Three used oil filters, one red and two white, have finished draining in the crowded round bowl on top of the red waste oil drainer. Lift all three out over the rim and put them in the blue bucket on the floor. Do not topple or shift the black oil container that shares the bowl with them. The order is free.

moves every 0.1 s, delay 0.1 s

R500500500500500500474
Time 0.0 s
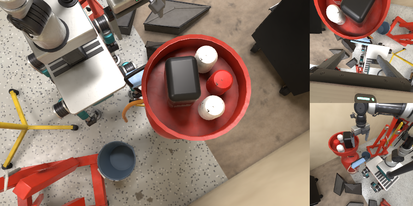C580 R488661337500600500414500449128e403597357

R505498500
R513496500498501499500
R528492500496501498500
R542488501494502497500
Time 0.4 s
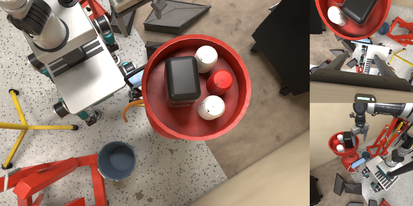C580 R491660337500600499414500450102e404597357

R554485501493503496500
R562484501492503495500
R565485501491503494500
R566486501490503493500
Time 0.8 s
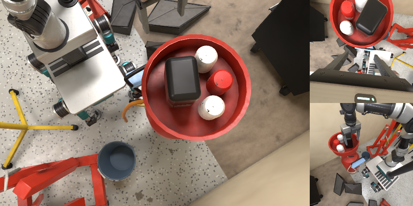C580 R509655337504599490412499452102e418601354

R567488502490504492500
R568489502489504491500
R569494501488504491500
R569500499487504490500
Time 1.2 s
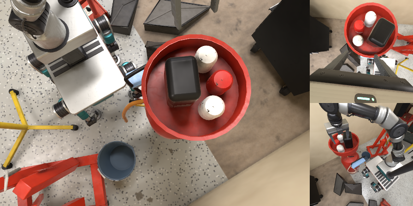C580 R532651337512597478410501456102e438611354

R567510496487504489500
R563519491486505487500
R558528484486505488500
R551534476487505489500
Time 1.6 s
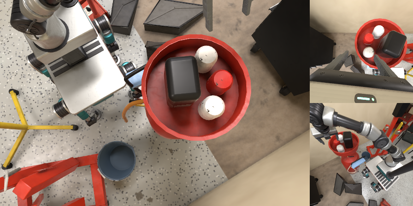C580 R554655335522590463408506461102e458628360

R542537467490505492500
R531537461492505495500
R518531462495505498500
R509523469
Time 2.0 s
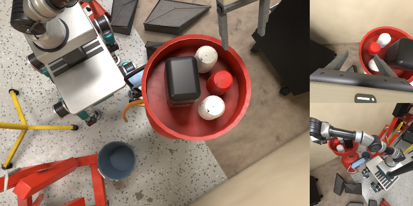C580 R567667324526583451407509466102e465638360

R503513479499502500500
R500506488
hold
hold
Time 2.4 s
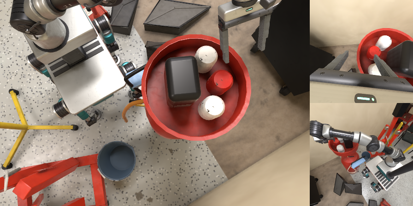C580 R569672317525582449406509468102e467641357

hold
hold
hold
R496501502501502500500
R491502505503505501500
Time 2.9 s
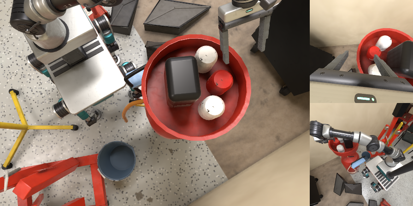C580 R569672317525582449406509468102e467641357

R484504510507508502500
R479507513510511502500
R475508515512514503500
R471508516512516504500
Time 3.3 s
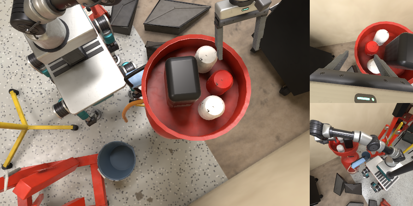C580 R564674320519587454403510478102e467640357

R470509517512517505500
R468511515512517505500
R467511509511517505500
R468512504510515505500
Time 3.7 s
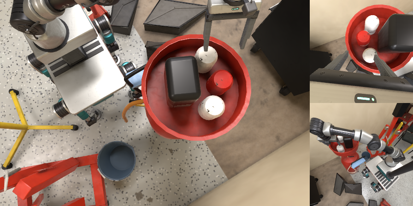C580 R553677326506593464400506499102e466638356

R476513500508512505500
R483511499506509504500
R491507499
R496504499
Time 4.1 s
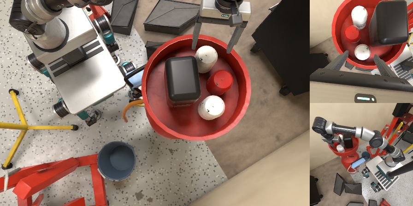C580 R546681326498596472401501513102e462634353

R498501499
hold
hold
hold
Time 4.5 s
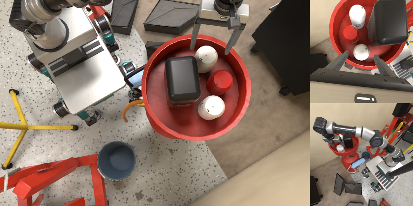C580 R544682326496596473401500515102e462633353

R499506498
R499513495
R498521493
R498525492
R499524493
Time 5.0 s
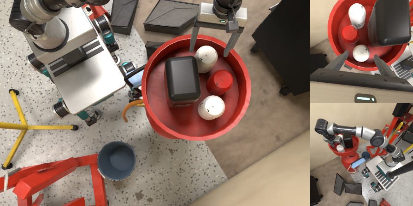C580 R544685325496596473401500515102e461631352

R499520493500501500500
R500513496
hold
hold
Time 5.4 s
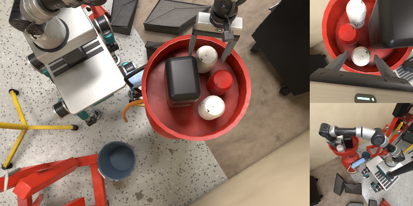C580 R544693322496596473401500515102e459630351

R500500500500500500460
R500500500500500500460
R500500500500500500460
R500500500500500500477
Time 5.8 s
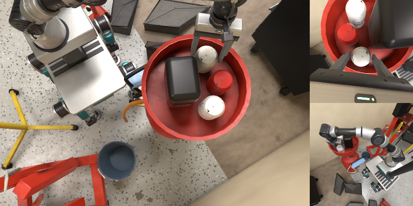C580 R544693322496596473401500515085e459630351

hold
hold
R500491500499499499500
R501479500
R501460501498498497500
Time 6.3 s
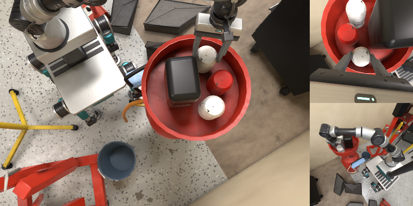C580 R544692322496596472401500515074e459630351

R500447504498498496500
R497441510497497496500
R493440516498497496500
R485443523499496497500
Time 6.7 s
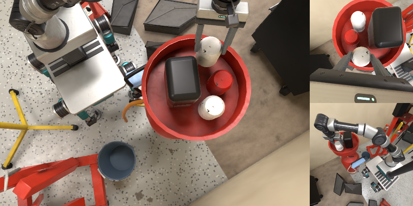C580 R544677323500596470401504513074e458628353

R474446525500496497500
R459452523500496497500
R447461517501496498500
R437473507501495499500
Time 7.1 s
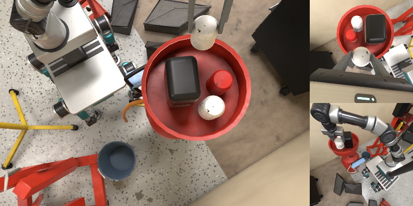C580 R534657332506595469401508507074e449619357

R432484499502495501500
R431496491502495502500
R431504487502496502500
R433512481502496502500
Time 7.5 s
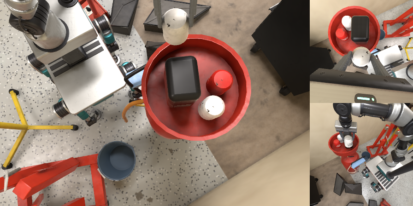C580 R512652332508596472400508501074e423603358

R435517478502496502500
R438524475503496503500
R442529472503496503500
R446534470502497503500
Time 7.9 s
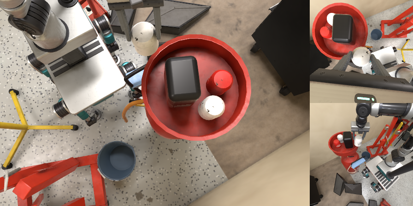C580 R489659324507597475400506496074e400597359

R450538468502497502500
R455542468502497502500
R459546466502497502500
R463548465501497502500
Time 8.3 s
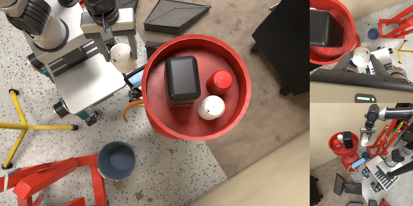C580 R474671315506597477400505493074e387596362

R466551465501497502500
R470552465501497502500
R472554465502497502500
R474554465501497501500
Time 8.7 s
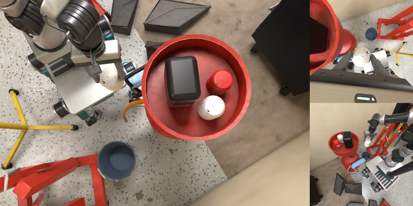C580 R461691301505598480401503489074e385596361

R476555465501497501500
R477556465501498501500
R479557465501498501500
R481558465501498501500
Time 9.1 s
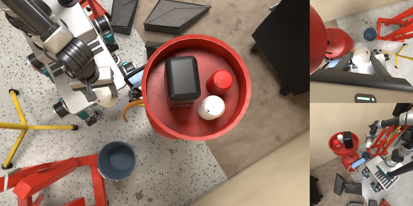C580 R452710289504598482401502485074e393596357

R481558465501497501500
R482558465
R483559465500498501500
R484559465500498501500
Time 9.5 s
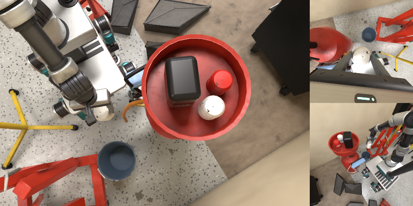C580 R446731277504599483402501483074e407599345

R486559466500497501500
R486560466501497501500
R487560466
R487560466501498501500
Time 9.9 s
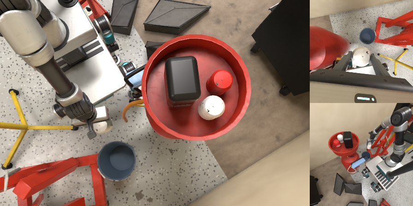C580 R440752266503599484402500479074e419608327

R488560467500498500500
R489561468500498500500
R489561468500498500500
R490562468500498500500
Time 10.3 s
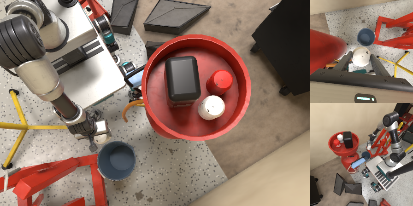C580 R436773254503599485403499477074e422622306

R489562469500498500500
R489562469499498500500
R489562470499498500500
R490562470499498500500
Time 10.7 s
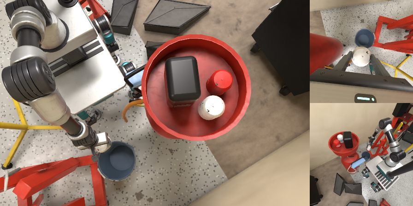C580 R432795244503599485403499475074e421641290

R489563472499498500500
R489563473499498500500
R489564474498498500500
R489564475498498500500
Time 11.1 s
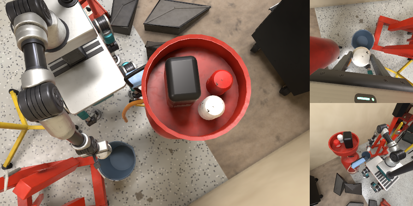C580 R427817234503599485404498473074e418663279

R488565476497498500500
R488565478497498499500
R487565480496498499500
R487564482496498499500
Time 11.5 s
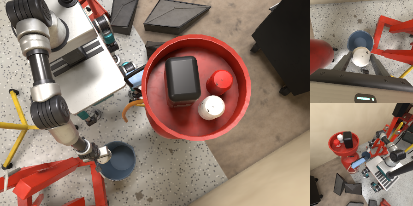C580 R423840226503598482405498470074e414687274

R488561485495498499500
R490550489496498499500
R492536493496499499500
R496519496
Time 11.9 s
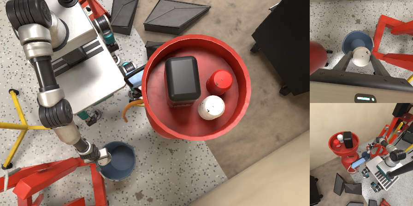C580 R419859222504598478405497468074e408711276

R498508498
hold
hold
hold
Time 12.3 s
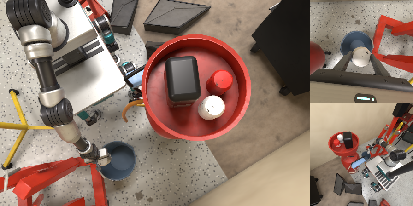C580 R418864221505597476405497468074e406717278

hold
R501501500
R501505500e502505500
R500511500e502511500
R500517500e501516499
R500521500e500521499
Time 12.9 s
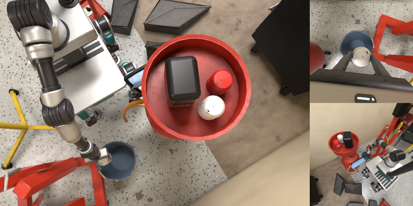C580 R418867221505597476405497468074e407719278

R500527500e500527501
R500531500e500533502
R500530500e500531502
R500526499e500527500
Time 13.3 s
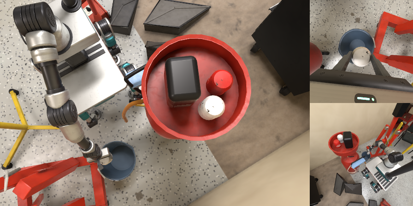C580 R418876221505597476405497468074e407728278

R500526500e500526500
R500526500e500526500
R500526501e500525500
R500523500e500523499
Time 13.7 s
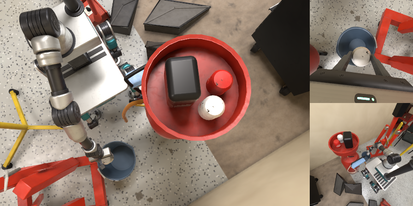C580 R418886221505597476405497468074e407738279

R500522500e500522499
R500522500e500522499
R500523500e500522499
R500525500e500524499
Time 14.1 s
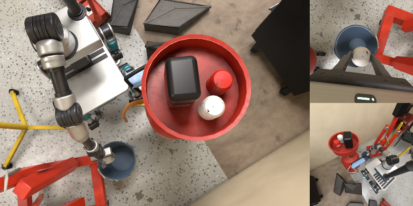C580 R418894221505597476405497468074e407746279

R500526500e500526499
R500527500e500527500
R500527500e500527500
R500527500e500527500
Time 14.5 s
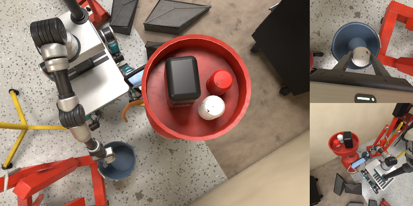C580 R418902221505597476405497468074e407755278

R500526500e500526500
R500525500e500525500
R500524500e500524500
R500524500e500523499
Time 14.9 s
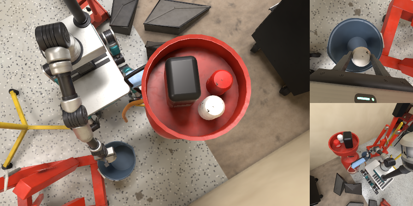C580 R418913221505597476405497468074e407765279

R500525500e500524499
R500526500e500526499
R500526500e500526499
R500524500e501524499
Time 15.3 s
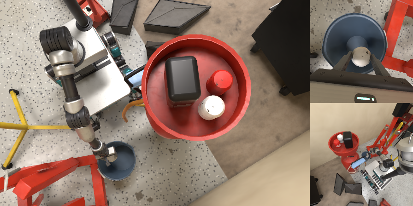C580 R418922221505597476405497468074e406774279

R500521500e501520498
R500516500e501514497
R500511500e501511497
Re500505498
